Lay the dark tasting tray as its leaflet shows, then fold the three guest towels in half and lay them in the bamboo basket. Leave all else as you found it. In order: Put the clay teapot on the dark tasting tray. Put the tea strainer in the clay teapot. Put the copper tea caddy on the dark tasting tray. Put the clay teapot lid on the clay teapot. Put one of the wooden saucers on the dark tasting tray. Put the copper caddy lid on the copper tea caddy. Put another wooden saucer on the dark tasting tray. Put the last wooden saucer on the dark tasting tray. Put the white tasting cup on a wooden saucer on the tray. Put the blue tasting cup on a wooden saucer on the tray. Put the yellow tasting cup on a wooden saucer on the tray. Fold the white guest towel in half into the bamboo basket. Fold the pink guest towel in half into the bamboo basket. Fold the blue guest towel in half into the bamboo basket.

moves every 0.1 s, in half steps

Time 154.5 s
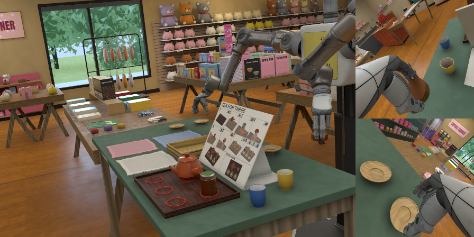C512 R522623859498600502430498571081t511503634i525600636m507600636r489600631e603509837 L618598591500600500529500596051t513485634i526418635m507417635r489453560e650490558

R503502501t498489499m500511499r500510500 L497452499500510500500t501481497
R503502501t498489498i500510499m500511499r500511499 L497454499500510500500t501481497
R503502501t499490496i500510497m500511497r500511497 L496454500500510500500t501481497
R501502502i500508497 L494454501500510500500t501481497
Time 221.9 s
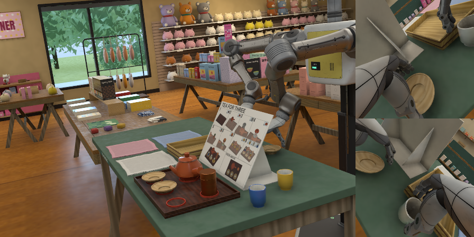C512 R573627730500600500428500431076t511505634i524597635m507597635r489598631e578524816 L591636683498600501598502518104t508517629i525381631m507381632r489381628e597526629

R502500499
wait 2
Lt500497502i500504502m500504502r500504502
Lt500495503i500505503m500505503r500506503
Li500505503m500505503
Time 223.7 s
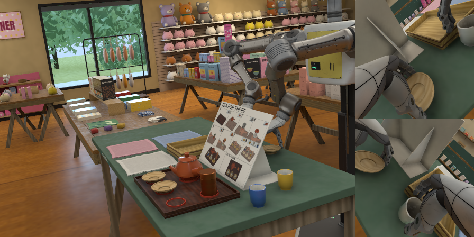C512 R573627730500600500428500431076t511505634i524597635m507597635r489598631e578525816 L591636683498600501598502518094t509506634i525396636m506395635r489400631e597526629

Lt500492501r500502500
Lt500492501
Lt500492501
Lt500492501
Rt500502500i500496500m500496500r500496500 Lt500492501
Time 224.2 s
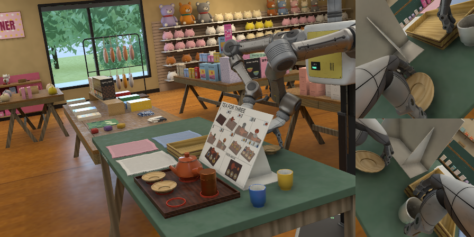C512 R573627730500600500428500431076t511505634i524597635m507597635r489598631e578525816 L591636683498600501598502518093t509505634i525396636m506396635r489400631e597526629

Rt501504500i500495500m500495500r500495500 Lt500492501
Ri500495500m500495500r500495500 Lt500492501
Rt501504500i500495500m500495500r500495500 Lt500492501
Rt501504500i500495500m500495500r500495500 Lt500493501
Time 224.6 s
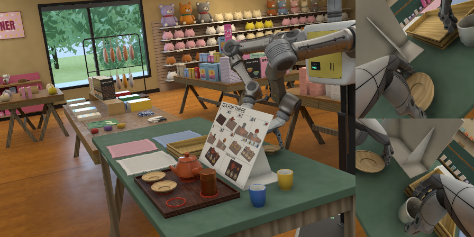C512 R573627730500600500428500431067t512509634i524591635m506592635r489592631e578525816 L591636683498600501598502518093t510505633i525396636m506396635r489400631e597526629

Rt501504500i500495500m500495500r500495500 Lt499493501
Rt501504500i500495500m500495500r500495500 Lt499492501
Rt501504500i500495500m500495500r500495500 Lt499492501
Rt501504500i500495500m500495500r500495500 Lt499492501
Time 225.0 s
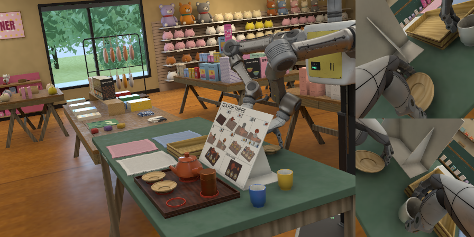C512 R573627730500600500428500431055t513514634i524585635m506585635r489586631e578525816 L591636683498600501598502518093t510505633i525396636m506396635r489400631e597526629

Rt501504500i500495500m500495500r500495500 Lt499492501
Rt500499500i500495500m500501500r500495500 Lt499492501
Ri500499500r500495500 Lt499492501
Rt500507500i500498500m500498500 Lt499492501
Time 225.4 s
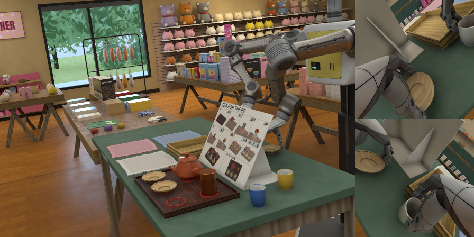C512 R573627729500600500428500431053t513514634i524581636m506585635r489579631e578525816 L591636683498600501598502518093t510505633i525396636m506396635r489400631e597526629

Rt501513499i500495499m500495499 Lt499492501i499504500
Rt501518498i500491499m500494499 Lt499492501
Rt501515498 Lt499492501
Rt501516497i499489498m500492498r500497500 Lt499492502
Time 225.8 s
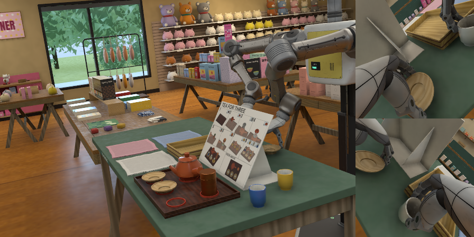C512 R573628730500600500428500431049t513517634i525581636m507584635r489578631e578525816 L591636683498600501598502518093t510505633i525396635m506396635r489400631e597526629

Rt501516498 Lt499492502
Rt501516498 Lt499492502
Rt501517498m500493499 Lt499492501
Rt501517497i499491498 Lt499492501
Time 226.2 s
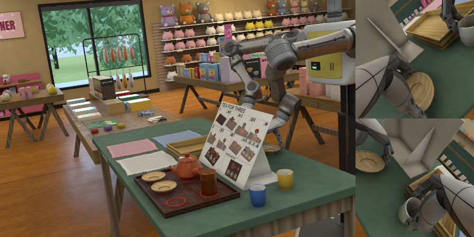C512 R573628730500600500428500431049t513516634i525580635m507583635r489576631e578525816 L591636683498600501598502518093t509506634i525396635m506396635r489400631e597526629

R502490499t501518497 L502488499t499492501
R502480499t501518497 L502472499t499492501
R504466498t501517498 L504452498t499492501
R504454498t501517498 L504438494t499492501
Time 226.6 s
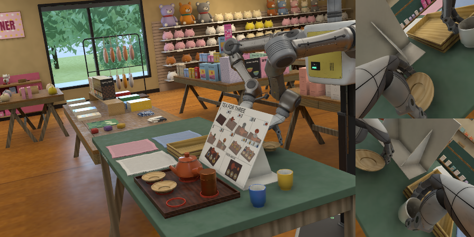C512 R573624730500600499428500431049t513516634i525580635m507583636r489576631e579522817 L591631683498600501598502518093t509505634i525396635m506396635r489400631e597521629

R504450498t501517498 L506434482500496500500t499492501
R504448498t501518498e509460507 L510440467500492500500t499492502
R500448500t501518498 L514456451500490500500t499492502
R493450499t501518497 L517472438500486500500t499492501
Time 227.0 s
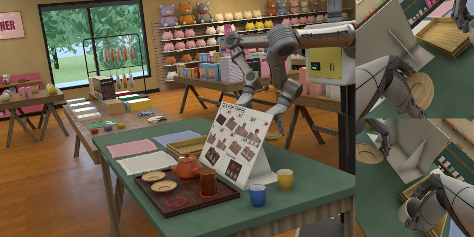C512 R573613730500600499428499431049t513516634i525580635m507583636r489576631e582514820 L593619676497600501597502522093t509506634i525396635m506396635r489400631e599510622

R483456501t501518497 L521482432499484498500t499492501
R470466502t501518497 L520486430499484498500t498492501
R460478504500502500500t501517497r500498499 L519488429498484501500t498492501
R456488504t501517497 L519490429498484501500t498492501
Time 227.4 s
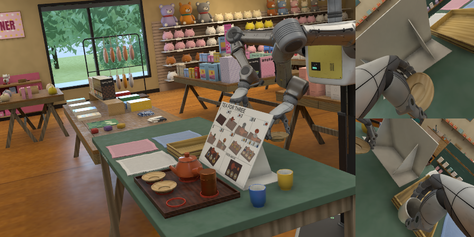C512 R566606730500600500427500431049t513516634i525580635m507583636r489576631e585507822 L596615661498600500594502534093t509506634i525396635m506396635r489400631e602507611

R453494503501502502500t501518497 L518490431500484500500t498492501
R453496503501502502500t501518498r500499500e492488491 L520488430500484500500t498492501
R453496503t501518498e491488489 L520488430497484499500t498492501
R454494504498502501500t501518498e493490490 L521488432499484498500t498492501
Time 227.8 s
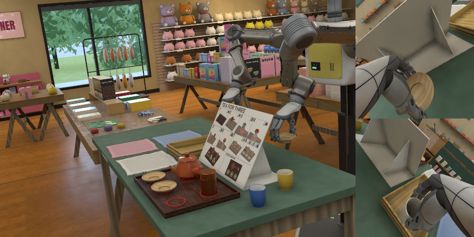C512 R555606731500600500427500432049t513516634i525580635m507583636r489576631e584505820 L600613646498600500589502545093t509506634i525396635m506396635r489400631e608504599

R454494504t501518497 L520488430500484500500t498492501
R454496504501504502500t501518497 L520488430498484501500t498492501e534480453
R456496504t501518497 L520490430498486501500t498492501e535474455
R454496504t501517497 L518490429500486500500t498492501
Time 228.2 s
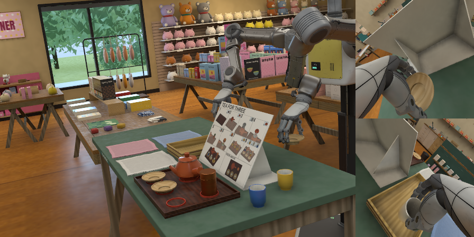C512 R546605732500600499425500434049t513516634i525580635m507583636r489576631e582503819 L603611633498600500584502554093t509506634i525396635m506396635r489400631e616500588

R454494504500502500500t501517497 L518490429500486500500t498492501
R454494504t501517497 L518490429500486500500t498492501
R453494503501502502500t501518498 L518490429497488499500t498492501
R453496503t501518498 L516492430497488499500t498492501
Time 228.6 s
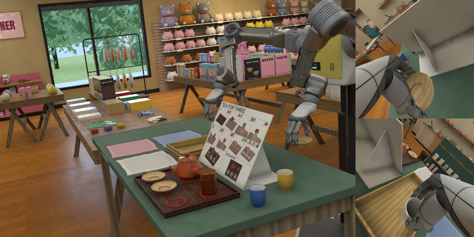C512 R536605733500600499425500434049t513516634i525580635m507583636r489576631e580502816 L606609618498600500578502562093t509505633i525396635m506396635r489400631e627495577

R454496504501502502500t501518498 L514494431500488500500t497492501
R454496504t501518497 L515494428500490500500t497492501r501502500e571488448
R462494503498502501500t501518497 L515492428498490501500t497492501e579496445
R473494503t501518497 L515492428498490501500t497492501e587502443
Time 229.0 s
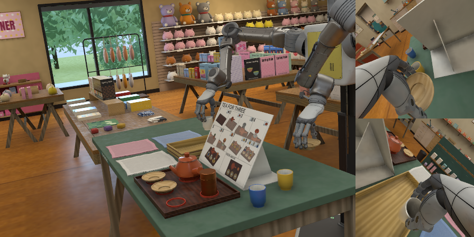C512 R525605734500600500424500435049t513516634i525580635m507583636r489576631e578501813 L609608603498600499573502568093t509505633i525396635m506396635r489400631e642492566

R486496502501502502500t501517497 L515492428500490500500t497492501e596508446
R496498500t500517497 L517494428500490500500t497492501e597510452
Rt500517497 L515494428501490502500t497492501e584502466
Rt500518497 L515492428501490502500t497492501e579502475
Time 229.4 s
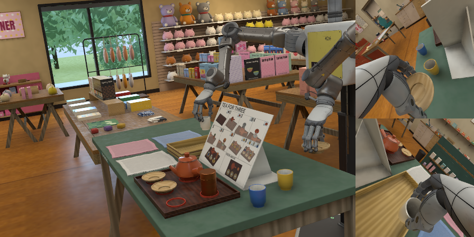C512 R522604735500600500423499436049t513516634i525580635m507583636r489576631e577501813 L612607585498600499567502574093t509506633i525396635m506396635r489400631e662493555

Rt500518498 L514492431498490501500t497492501e577504476
Rt500518498 L514492431498490501500t497492501e565500483
Rt500517497 L513492429501488502500t497492501
Rt500518497 L515492428501488502500t497492501e560502492
